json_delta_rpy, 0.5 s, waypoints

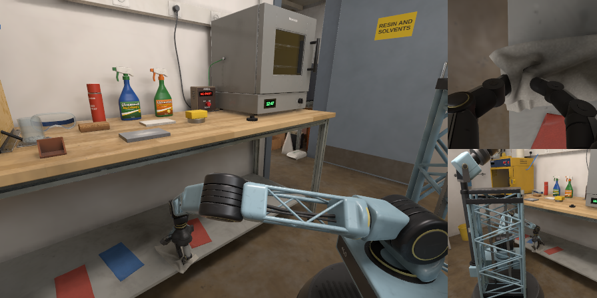R 789 -274 236, 1 -1 -100, 70 -71 1, 20, tips 0 -23 176, 30 124 158, 0 21 178, -30 123 159. Camera 494 541 1053, 11 -95 -30, -99 -11 0

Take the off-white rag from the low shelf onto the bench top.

{"arm": {"position": {"x": 4.3, "y": -4.5, "z": 26.1}, "grip": 0.26, "thumb": {"thumb_x": 0.0, "thumb_y": -11.5, "thumb_z": 0.0}, "index": {"index_x": 0.0, "index_y": 1.0, "index_z": -0.8}, "middle": {"middle_x": 0.0, "middle_y": 11.6, "middle_z": 0.1}, "ring": {"ring_x": 0.0, "ring_y": 1.6, "ring_z": -1.4}}}
